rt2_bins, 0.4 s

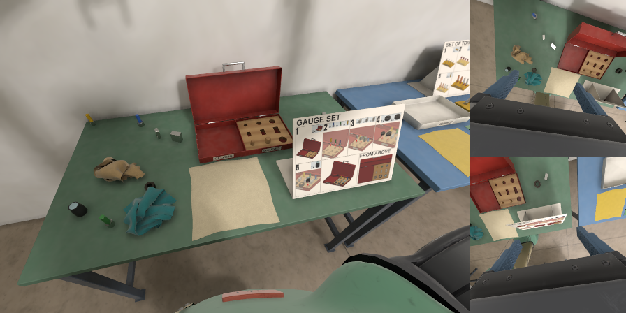R 625 -637 648, 0 0 -100, 0 -100 0, 110. L 836 113 585, 0 0 -100, 0 -100 0, 110. Base. Head -14 49. Camera 140 -24 664, 63 -16 -76, -25 -97 0

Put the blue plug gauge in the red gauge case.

0 128 128 128 128 128 128 0 128 128 128 128 128 128 0 158 122 124 128 128
